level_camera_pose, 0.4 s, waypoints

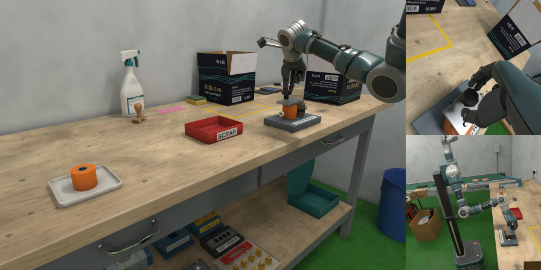R 308 194 987, -2 100 0, 44 1 90, 41, tips 15 19 124, 23 75 126, 6 76 125, -10 41 66, -22 39 59. Base. Camera 317, -1 35 94, 100 2 0
R577548497498600500544501590041t500500500i500500500m500500500r500500500l500500500 B500500500

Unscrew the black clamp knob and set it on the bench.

R577548497500600500597500524027t500509500i500493500m500491500
